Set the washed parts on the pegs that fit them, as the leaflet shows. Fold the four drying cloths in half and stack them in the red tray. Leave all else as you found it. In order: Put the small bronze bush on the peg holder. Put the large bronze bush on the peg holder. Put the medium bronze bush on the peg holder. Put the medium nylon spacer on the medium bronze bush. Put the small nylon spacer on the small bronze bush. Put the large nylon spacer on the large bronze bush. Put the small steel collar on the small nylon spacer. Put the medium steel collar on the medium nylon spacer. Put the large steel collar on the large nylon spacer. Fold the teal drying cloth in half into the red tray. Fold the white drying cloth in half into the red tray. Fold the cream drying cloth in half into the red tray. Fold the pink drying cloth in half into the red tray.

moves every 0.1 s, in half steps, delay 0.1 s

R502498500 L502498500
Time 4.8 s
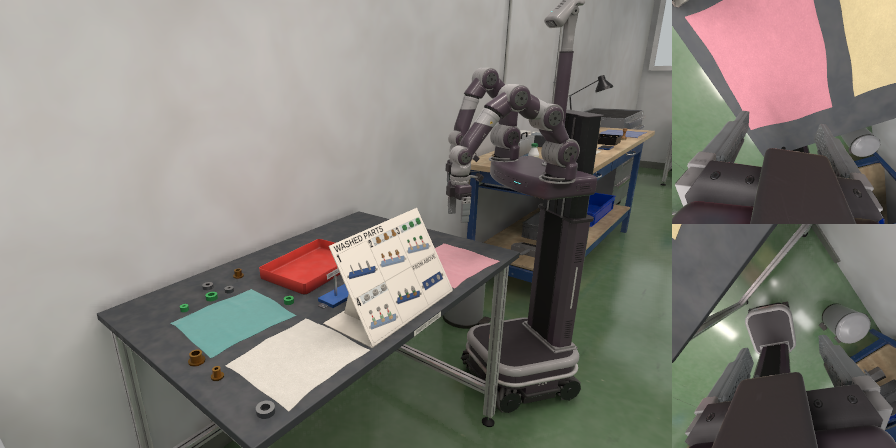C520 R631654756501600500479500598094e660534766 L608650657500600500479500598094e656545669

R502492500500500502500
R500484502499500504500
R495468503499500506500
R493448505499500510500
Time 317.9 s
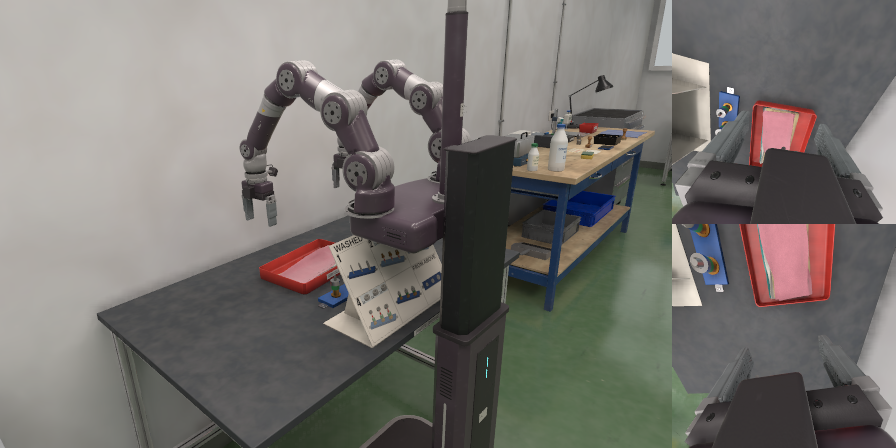C520 R507624674500600499417501556093e543519638 L435624592500600501423499564094e474516563

hold
hold
hold
hold
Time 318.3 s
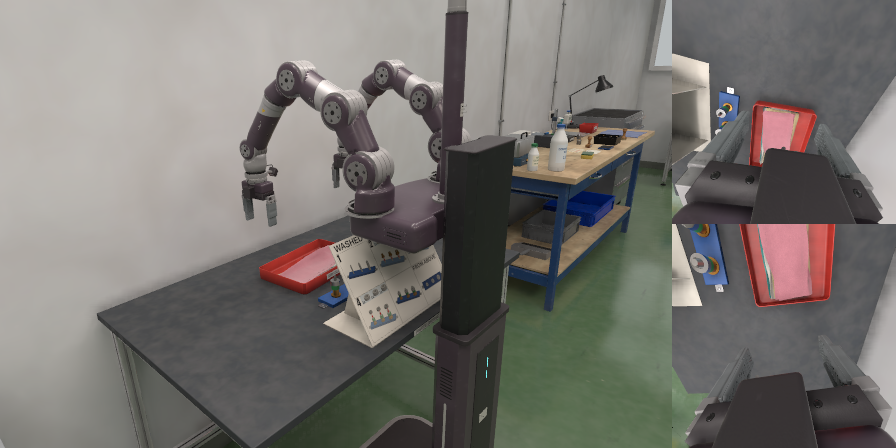C520 R507624674500600499417501556093e543519638 L435624592500600501423499564094e474516563

done
